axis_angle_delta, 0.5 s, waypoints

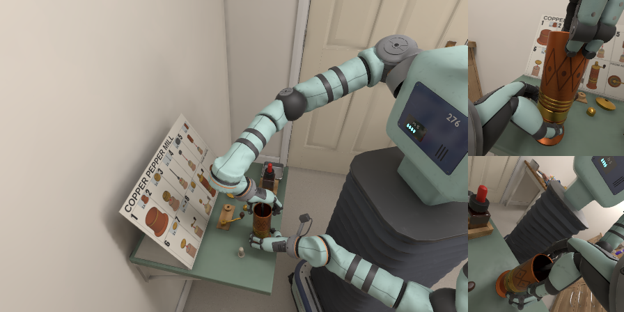R 446 -42 1006, 0 0 -100, -98 19 0, 56, tips 13 5 105, 20 73 105, 6 73 106. L 446 -38 888, 14 -81 -58, -99 -17 0, 47, tips 13 -10 104, 20 -69 105, 4 -69 105. Base. Camera 595 397 1686, -12 -70 -70, -98 20 -3

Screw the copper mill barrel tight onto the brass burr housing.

right position: 0.0 0.0 0.1; rotation: -0.01 0.02 -1.00 1.5; gripper: 3.5; thumb: 0.0 0.6 0.0; index: -0.1 -0.4 0.0; middle: 0.0 -0.4 0.0
left position: 0.0 0.0 0.0; rotation: -0.25 0.97 0.05 0.1; gripper: 3.2; thumb: 0.4 -3.7 -1.2; index: -0.2 1.9 -0.4; middle: 0.0 1.9 -0.5
base: 0.0 0.0 0.0
